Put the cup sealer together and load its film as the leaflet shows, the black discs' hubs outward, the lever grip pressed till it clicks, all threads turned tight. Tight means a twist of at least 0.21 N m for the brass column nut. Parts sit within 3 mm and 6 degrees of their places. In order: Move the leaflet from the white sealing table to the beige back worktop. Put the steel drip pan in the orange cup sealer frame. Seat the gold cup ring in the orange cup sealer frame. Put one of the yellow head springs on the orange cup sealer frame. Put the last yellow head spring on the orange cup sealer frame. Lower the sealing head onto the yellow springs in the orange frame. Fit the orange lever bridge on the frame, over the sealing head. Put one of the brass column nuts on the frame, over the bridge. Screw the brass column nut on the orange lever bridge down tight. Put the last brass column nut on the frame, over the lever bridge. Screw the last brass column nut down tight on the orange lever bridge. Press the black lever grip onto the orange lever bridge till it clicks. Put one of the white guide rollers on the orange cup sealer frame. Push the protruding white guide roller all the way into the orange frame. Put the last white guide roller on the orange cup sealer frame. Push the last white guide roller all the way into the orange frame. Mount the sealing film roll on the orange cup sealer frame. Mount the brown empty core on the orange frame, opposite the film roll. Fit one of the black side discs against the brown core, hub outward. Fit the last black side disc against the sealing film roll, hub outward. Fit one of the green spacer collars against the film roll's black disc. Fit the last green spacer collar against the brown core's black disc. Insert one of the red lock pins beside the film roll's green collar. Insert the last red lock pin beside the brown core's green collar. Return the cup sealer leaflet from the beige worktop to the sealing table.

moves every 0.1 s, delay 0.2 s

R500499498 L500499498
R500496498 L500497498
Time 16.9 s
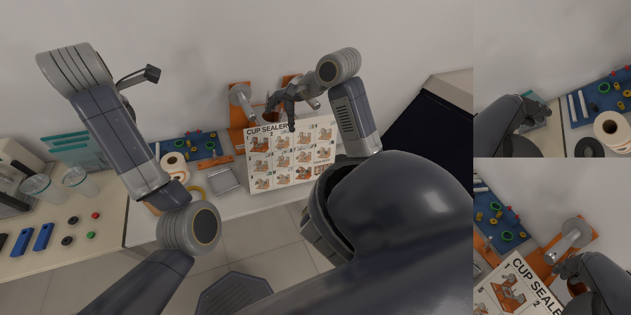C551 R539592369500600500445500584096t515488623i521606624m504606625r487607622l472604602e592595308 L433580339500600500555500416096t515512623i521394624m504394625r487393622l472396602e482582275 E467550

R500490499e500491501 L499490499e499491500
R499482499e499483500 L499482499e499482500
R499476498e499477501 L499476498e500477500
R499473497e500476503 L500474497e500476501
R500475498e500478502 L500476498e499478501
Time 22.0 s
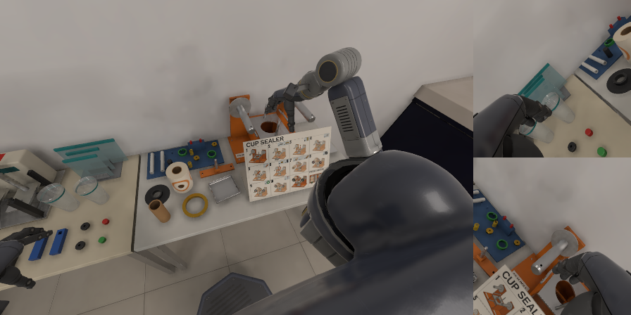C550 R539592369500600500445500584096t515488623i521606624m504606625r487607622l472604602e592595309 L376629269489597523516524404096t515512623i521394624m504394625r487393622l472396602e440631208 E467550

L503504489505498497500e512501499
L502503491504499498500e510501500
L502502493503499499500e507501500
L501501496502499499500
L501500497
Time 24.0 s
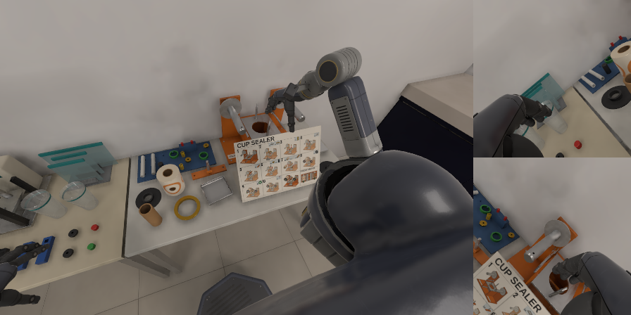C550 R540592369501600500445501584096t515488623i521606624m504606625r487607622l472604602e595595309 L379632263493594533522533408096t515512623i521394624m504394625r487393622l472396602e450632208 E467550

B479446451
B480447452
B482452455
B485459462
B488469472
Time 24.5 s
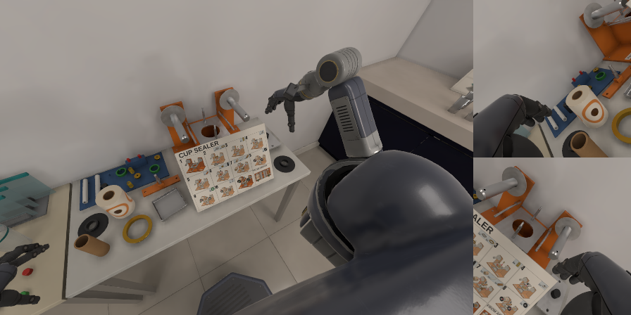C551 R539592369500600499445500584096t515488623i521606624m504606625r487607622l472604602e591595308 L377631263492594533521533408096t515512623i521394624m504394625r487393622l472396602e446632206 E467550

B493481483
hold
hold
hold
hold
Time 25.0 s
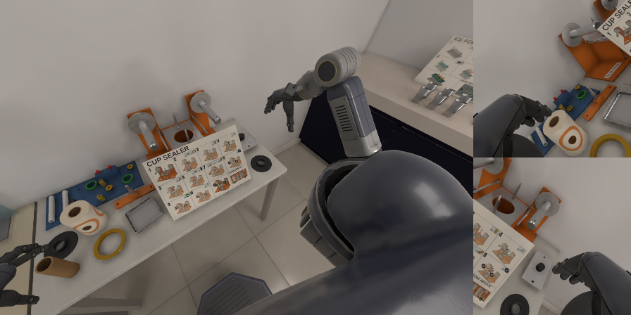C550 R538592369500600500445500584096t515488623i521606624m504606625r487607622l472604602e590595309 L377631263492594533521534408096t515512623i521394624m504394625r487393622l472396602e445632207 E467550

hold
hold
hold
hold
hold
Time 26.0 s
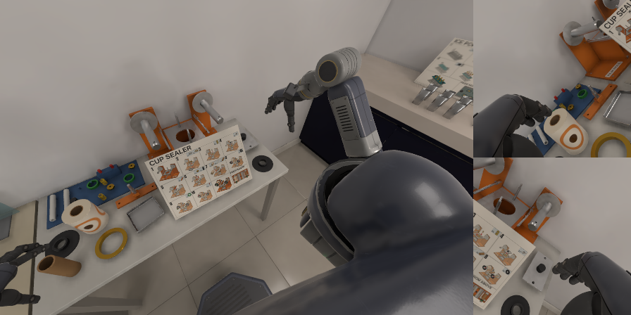C550 R539592369500600500445500584096t515488623i521606624m504606625r487598623l472601604e592595309 L378631263492594533521534408096t515512623i521394624m504394625r487393622l472396602e447632207 E467550

Rr502465451l505452456
Rr501491470l502481458
Rl501499479
Rr501500498l501500495
R497500499t500505501i500491501m500494500r501501495l501501497 L501497497
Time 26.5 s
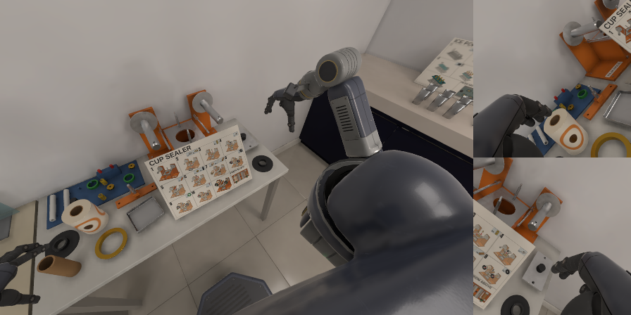C550 R539592369500600500445500584096t515488623i523606624m506606625r490539571l478538563e592595309 L378631263492594533521534408096t515512623i521394624m504394625r487393622l472396602e447632207 E467550

R487503501499500500500t500512501i500485501m500488500 L504491493
R474506504498500499500t500512501i501487500m500488500 L507483487
R460509508498500498500t500513500i501489500m500488500l500500499 L510475480
R451511509498501498500t500512500i500488500m500488500 L513469476
R448512509498501498500t500513500i500488500m500488500 L514466474
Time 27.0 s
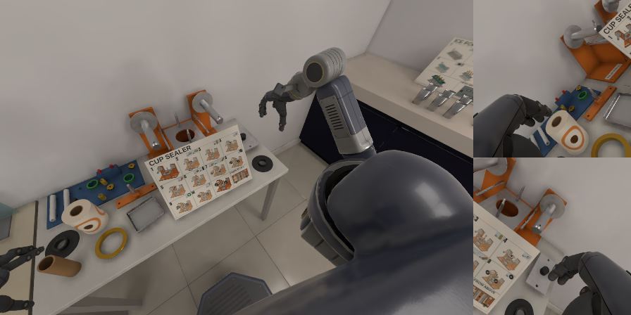C550 R528595372502600497445503584074t515502624i524589625m506592625r491540566l479539560e587594315 L381624258492594533521534408096t515512623i521394624m504394625r487393622l472396602e446632207 E467550

R448512509497500498500t500512500i500488500m500488500e472490527 L515465473
R448511509497500498500t500511500i500489500m501488500e470489526 L515466474
R449511509498500498500t500510500i500495500m501489500e466491524 L513469476
R449512509498500499500t500504500i500496500m500495500e463492522 L510476481
R448512510498501499500t500503500m500497500e461491520 L507484487e486496488
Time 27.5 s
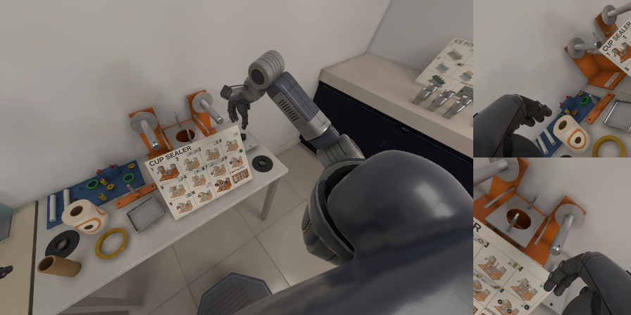C550 R500602377506599491446511584037t515520624i524571625m507573625r491540566l479539560e570589330 L389606245492594533521534408096t515512623i521394624m504394625r487393622l472396602e437630203 E467550

R448512510498501498500t500501500e458490517 L504492494
R449512510497500498500t500508499i499496499m500495499r499500499l500500499e456489514
R449512510497500499500t500502500i500501500m500499500r499500500l500499500e455488511 L500500499
R452515508498500499500i500501500l500500501
R459522504499500499500r500500501
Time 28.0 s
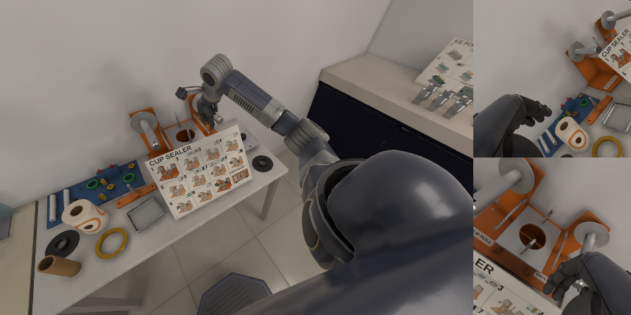C550 R471609382510598485447518583026t515527624i523567625m506567625r490540565l479539559e546583338 L391602242492594533521534408096t515512623i521394624m504394625r487393622l472396602e434628199 E467550

R470528500499501499500m500501500 L501499499501500500500
R487528496
R500522494500500501500l500500499
R504511496
hold
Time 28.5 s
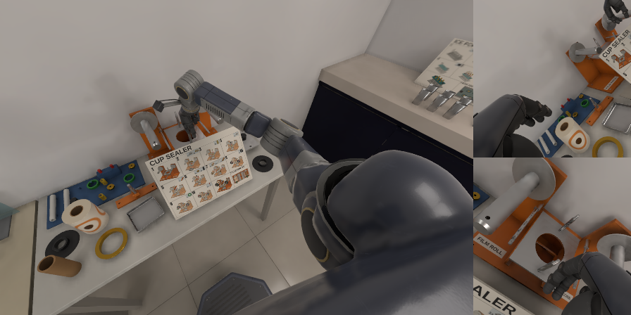C550 R458622382512598482448521583030t515525624i524569625m507569625r490540566l478539560e535585337 L391602242492594533521534409096t515512623i521394624m504394625r487393622l472396602e434629199 E467550

L501500499
hold
hold
hold
R502499498 L502499499
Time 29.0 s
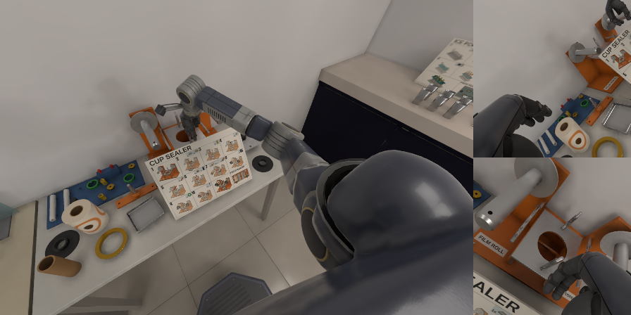C550 R458623382511598483448521583030t515525624i524569625m507569625r490540566l478539559e536586337 L391602242492594533521534409096t515512623i521394624m504394625r487393622l472396602e434629199 E467550

hold
R502499499
hold
hold
R503508497t500502500i500499500m500498500
R505517495t500505500i500496500m500495500
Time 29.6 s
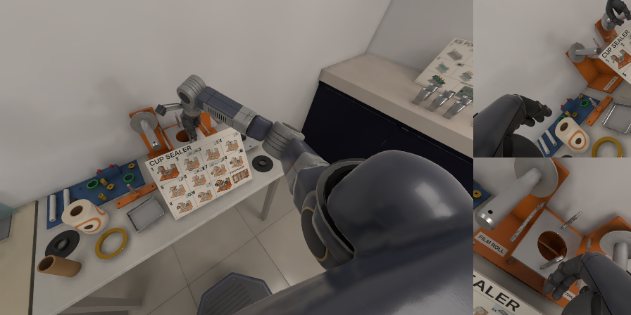C550 R458623382511598483448521583030t515525624i524569625m507569625r490540566l478539559e536586337 L391602242492594533521534409096t515512623i521394624m504394625r487393622l472396602e434629200 E467550

R505520494t500505500i500496500m500495500e506509496
R505518494t500505500i500495500m500495500
R504514494t500504500i500495500m500495500
R503511496t500504500i500495500m500495500
Rt500504500i500495500m500495500
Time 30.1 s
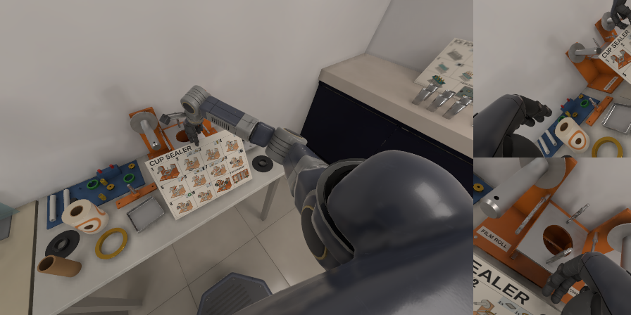C550 R460632379511598482448521583018t515531624i524564625m507563625r490540566l478539559e539592335 L391602242492594533521534409096t515512623i521394624m504394625r487393622l472396602e434629200 E467550

R501501499t500505500i500495500m500495500
Rt500505500i500495500m500495500
Rt500505500i500495500m500495500
Rt500505500i500495500m500495500
Rt500505498i500498499m500497498
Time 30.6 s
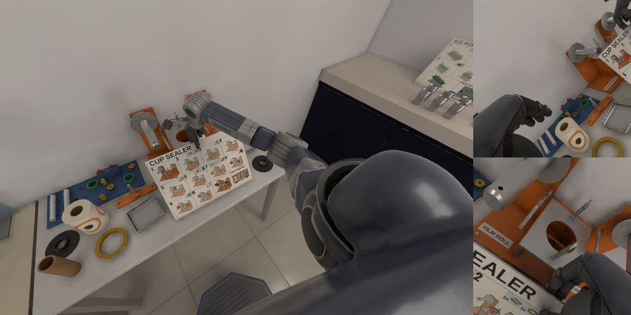C550 R461634379511598483448521583003t515537625i524556626m507555626r490540566l478539559e540593334 L391602242492594533521534409096t515512623i521394624m504394625r487393622l472396602e434629200 E467550

Rt501515494i498494497m499493496r500500497l501500498
Rt503524489i497489495m498489493
Rt503527487i497488494m498487492r500500497l501501497
Ri497487494m499486492r500500497
R502498498t504525488r500500497l501500498
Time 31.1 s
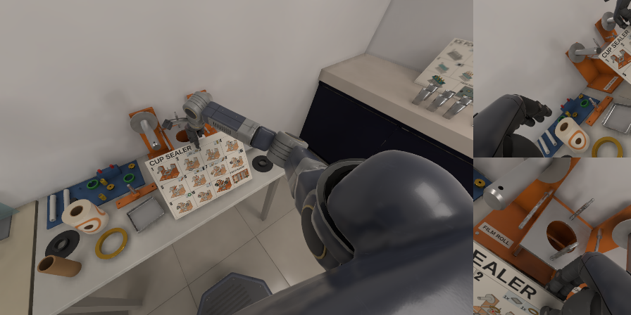C550 R461635379511598482448521583000t515541624i523553625m505553625r490540564l479539557e540593334 L391602242492594533521534409096t515512623i521394624m504394625r487393622l472396602e434629200 E467550

R505493492r500500497l500500498
R509489486r500500497l500500498
R512486482
R513484480m504486492r500501497l500501498
R513482479e512498501
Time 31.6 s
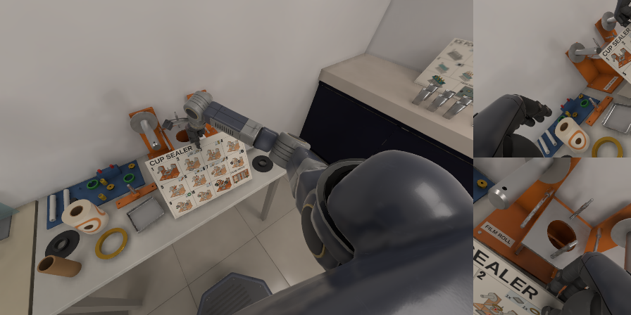C550 R463632375511598483448520583000t514541624i522553625m501553625r490540560l479540554e544594333 L391602242492594533521534409096t515512623i521394624m504394625r487393622l472396602e434629199 E467550

R513479479
R512472480t503526488m503488493r500501499l500501498
R511463481
R511457483
R510454484m498491495r500501499
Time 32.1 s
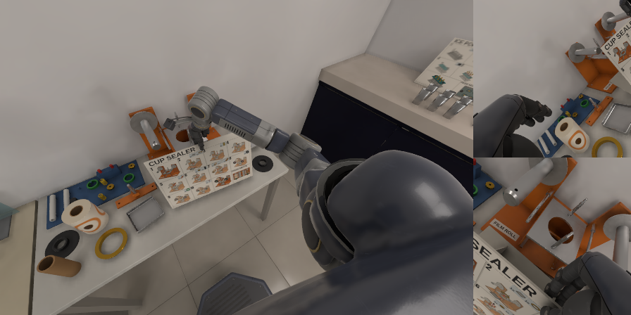C550 R470619364511598483448520583000t515540624i522553625m506551624r490541557l478541551e549592334 L391602242492594533521534409096t515512623i521394624m504394625r487393622l472396602e434628199 E467550

R509452485e497474512
R508451485e500467513
R509451485e506454514
R509453485t501526488m500489494r499501500e511448512
R508461488e510455507 L501499499
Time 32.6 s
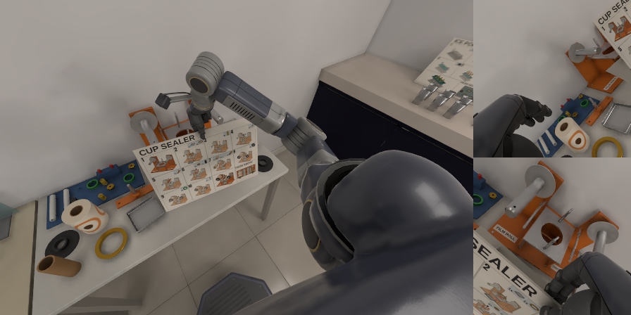C550 R475594356511598483448520583000t515540624i522553625m505552625r490542556l478542550e551576340 L391602242492594533521534409096t515512623i521394624m504394625r487393622l472396602e434629199 E467550

R505471490e507466503
R503485495e503481501 Le499500499
R501495498
hold
hold
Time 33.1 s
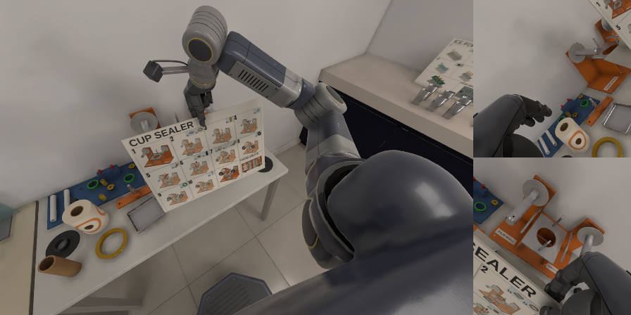C550 R477580351511598483448520583000t515540624i522553625m509552624r490543556l478542550e554562342 L391602242492594533521534409096t515512623i521394624m504394625r487393622l472396602e434629200 E467550

R501498499
B501495498
B503486496
B506475494
B508465491
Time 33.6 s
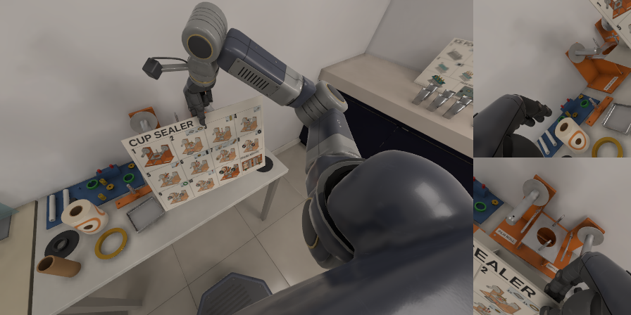C550 R478579351511598483448521583000t515540624i522553625m509552624r490543556l478542550e556561344 L391602242493594534521534409096t515512623i521394624m504394625r487393622l472396602e435628201 E467550

R506501505499500500500 B509457488
Ri498489495 B510450486
B512444485
B513440484
B513438483
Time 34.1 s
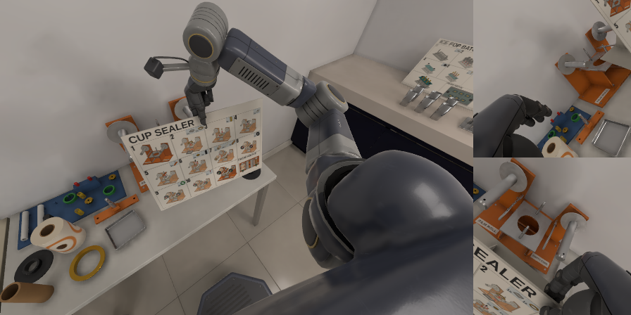C550 R478579352511598482448521583000t515540624i522553625m509552625r490543556l478542550e555561342 L391601242492594533521534408096t515512623i521394624m504394625r487393622l472396602e434628199 E467550

B513437482
B513437482
B513439483
B512443485
B511448486
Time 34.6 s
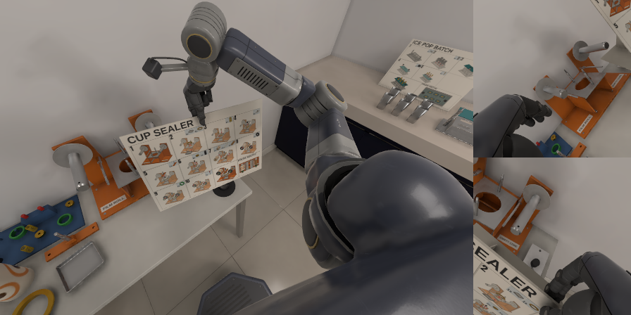C551 R477579351511598482448521583000t515540624i522553624m509552625r490543556l478542550e557561344 L391601242492594533521534408096t515512623i521394624m504394625r487393622l472396602e436628202 E467550

B509455488
B508463490
B506472492
B504482495
B502492498
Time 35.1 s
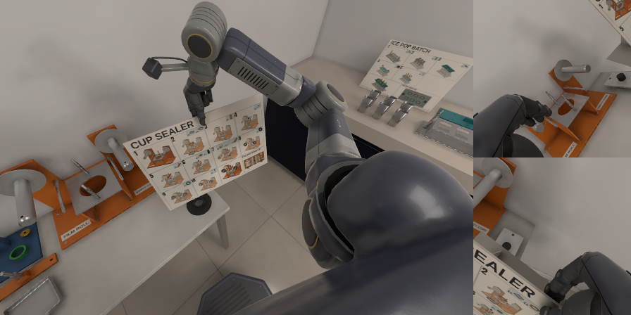C551 R477579351511598482448521583000t515540624i522553625m509552624r490543556l478542550e554561342 L390601241492594533521534408096t515512623i521394624m504394625r487393622l472396602e433628199 E467550

Ri499490496m496488493 B505493497
B514486492
Rt502526487m499489494 B525475487
Rm504491495 B533466483
B537462481
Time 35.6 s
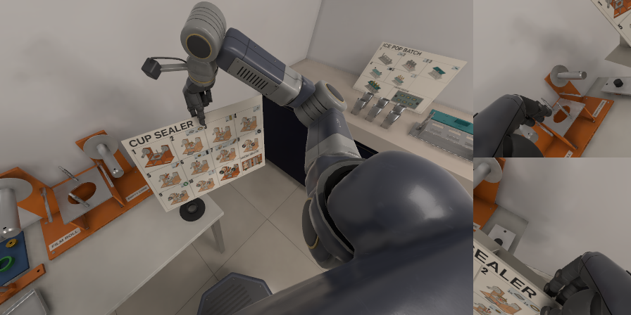C550 R478578352512598483448521583000t515540624i524553625m501552624r490543556l478542550e556561348 L391602243493594534522535409096t515512623i521394624m504394625r487393622l472396602e435629206 E467550

Rt501526488m501489494 B536463481
Rt501525488m500487493 B530468484
B520478489
B509490495
hold
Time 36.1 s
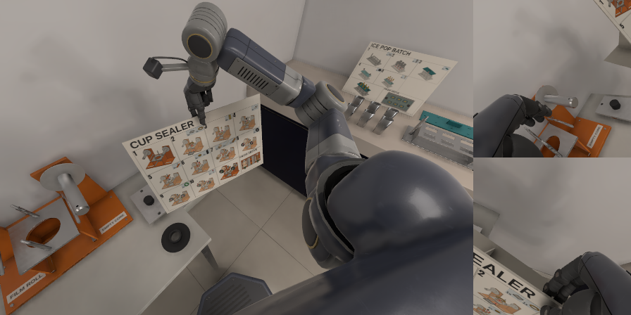C551 R478580350511598481448522583000t516541624i524553625m508553625r490543556l478542550e554561340 L391601241492594533521533408096t515512623i521394624m504394625r487393622l472396602e433628197 E467550

B500501500
B501500499
B502498498
B503496498
B504496498
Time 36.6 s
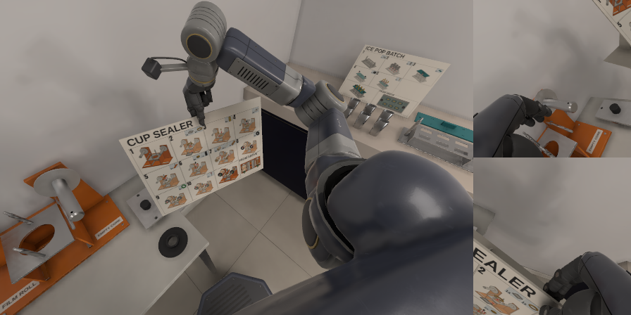C550 R478579352512598483448521583000t516541624i524553625m509553625r490543556l478542550e555561344 L391602242492594534522535409096t515512623i521394624m504394625r487393622l472396602e434629201 E467550

Rm496486492 B504496498
R501497496 B504495498
Rm498487493 B505495498
Rm501489495 B506495497
B506494497
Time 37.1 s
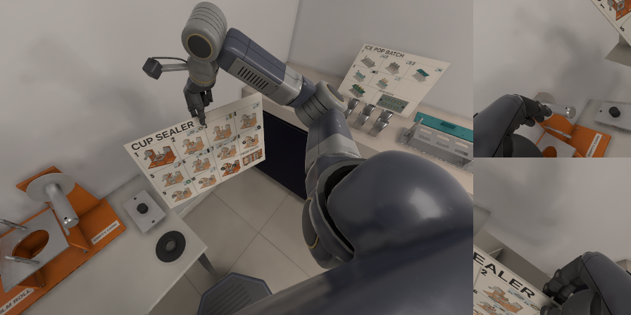C550 R478579351511598482448521583000t515541624i524553625m503552624r490543556l478542550e554561342 L391601242492594533521534409096t515512623i521394624m504394625r487393622l472396602e434628200 E467550

B506493497
Rm501487493 B507493497
B507493496
B507493496
B507493496
